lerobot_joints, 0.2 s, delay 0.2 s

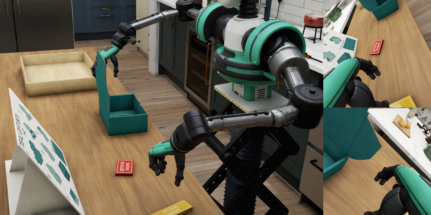R joints 26 94 -32 111 81 -42 14, 469 -399 975, 2 0 -100, 98 18 2, 69, tips 15 5 124, 24 89 125, 6 89 125, -10 40 66, -22 39 60. L joints 42 71 -36 80 110 -77 -71, 472 412 945, 0 -1 -100, -37 93 -1, 55, tips 15 -12 124, 24 -82 125, 6 -82 125, -10 -41 66, -22 -39 60. Torso joints 294. Base. Camera 821 1312 1552, -31 -87 -39, -94 33 2
{"right_j1.pos": 25.5, "right_j2.pos": 94.3, "right_j3.pos": -31.5, "right_j4.pos": 111.5, "right_j5.pos": 81.4, "right_j6.pos": -41.7, "right_j7.pos": 13.9, "right_grip.pos": 72, "right_thumb_x.pos": 15.3, "right_thumb_y.pos": 4.8, "right_thumb_z.pos": 124.3, "right_index_x.pos": 23.8, "right_index_y.pos": 89.4, "right_index_z.pos": 125.5, "right_middle_x.pos": 6.0, "right_middle_y.pos": 88.8, "right_middle_z.pos": 125.1, "right_ring_x.pos": -9.9, "right_ring_y.pos": 40.2, "right_ring_z.pos": 65.9, "right_little_x.pos": -21.6, "right_little_y.pos": 38.9, "right_little_z.pos": 59.6, "left_j1.pos": 42.4, "left_j2.pos": 71.4, "left_j3.pos": -36.1, "left_j4.pos": 79.5, "left_j5.pos": 110.4, "left_j6.pos": -77.1, "left_j7.pos": -71.5, "left_grip.pos": 58, "left_thumb_x.pos": 15.2, "left_thumb_y.pos": -11.9, "left_thumb_z.pos": 124.3, "left_index_x.pos": 23.7, "left_index_y.pos": -82.4, "left_index_z.pos": 125.2, "left_middle_x.pos": 6.4, "left_middle_y.pos": -82.2, "left_middle_z.pos": 125.0, "left_ring_x.pos": -9.6, "left_ring_y.pos": -40.7, "left_ring_z.pos": 66.1, "left_little_x.pos": -21.6, "left_little_y.pos": -39.1, "left_little_z.pos": 59.7, "t1.pos": 294.1, "forward.pos": 0.0, "left.pos": 0.0, "turn_left.pos": 0.0}

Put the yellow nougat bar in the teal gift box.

{"right_j1.pos": 25.5, "right_j2.pos": 94.4, "right_j3.pos": -31.6, "right_j4.pos": 111.5, "right_j5.pos": 81.5, "right_j6.pos": -41.6, "right_j7.pos": 13.9, "right_grip.pos": 72, "right_thumb_x.pos": 15.3, "right_thumb_y.pos": 5.1, "right_thumb_z.pos": 124.3, "right_index_x.pos": 23.9, "right_index_y.pos": 89.0, "right_index_z.pos": 125.4, "right_middle_x.pos": 6.0, "right_middle_y.pos": 88.3, "right_middle_z.pos": 125.1, "right_ring_x.pos": -10.0, "right_ring_y.pos": 40.2, "right_ring_z.pos": 65.7, "right_little_x.pos": -21.5, "right_little_y.pos": 38.9, "right_little_z.pos": 59.7, "left_j1.pos": 49.1, "left_j2.pos": 67.3, "left_j3.pos": -38.5, "left_j4.pos": 66.5, "left_j5.pos": 108.5, "left_j6.pos": -85.8, "left_j7.pos": -82.0, "left_grip.pos": 58, "left_thumb_x.pos": 15.2, "left_thumb_y.pos": -12.2, "left_thumb_z.pos": 124.3, "left_index_x.pos": 23.7, "left_index_y.pos": -82.0, "left_index_z.pos": 125.2, "left_middle_x.pos": 6.3, "left_middle_y.pos": -82.0, "left_middle_z.pos": 125.1, "left_ring_x.pos": -9.7, "left_ring_y.pos": -40.9, "left_ring_z.pos": 66.2, "left_little_x.pos": -21.4, "left_little_y.pos": -39.2, "left_little_z.pos": 60.0, "t1.pos": 294.3, "forward.pos": 0.0, "left.pos": -0.1, "turn_left.pos": 0.0}
